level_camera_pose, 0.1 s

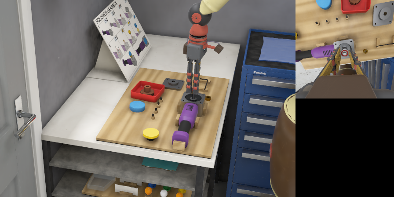R 193 827 1630, 0 100 0, 37 0 93, 30. Base. Camera 943, 1 48 88, 100 -2 0
R548707658500600500537500593030 B500500500

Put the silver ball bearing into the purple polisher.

R548707658500600500537500593018
